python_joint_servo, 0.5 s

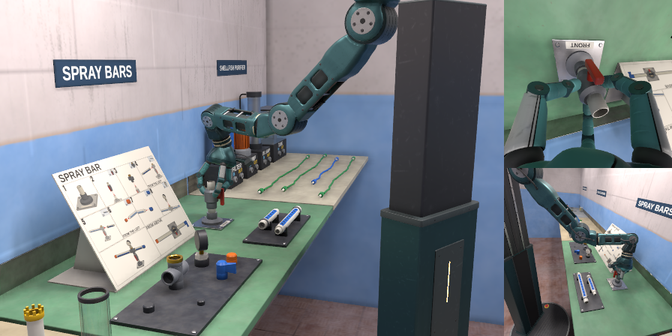R joints -18 38 58 -21 -99 -82, 554 158 102, -2 33 -95, -11 94 33, 37, tips 0 -21 149, 25 14 150, -27 16 150. Torso joints 844. Base. Camera -781 1040 504, 77 -60 -20, -62 -79 -1
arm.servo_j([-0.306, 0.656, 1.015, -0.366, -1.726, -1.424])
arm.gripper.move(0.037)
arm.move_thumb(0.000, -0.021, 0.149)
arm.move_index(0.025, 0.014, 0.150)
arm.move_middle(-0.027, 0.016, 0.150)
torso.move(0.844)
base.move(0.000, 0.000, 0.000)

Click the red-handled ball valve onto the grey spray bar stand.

arm.servo_j([-0.315, 0.642, 1.076, -0.385, -1.787, -1.440])
arm.gripper.move(0.022)
arm.move_thumb(0.000, -0.006, 0.141)
arm.move_index(-0.006, -0.004, 0.133)
arm.move_middle(0.005, -0.003, 0.134)
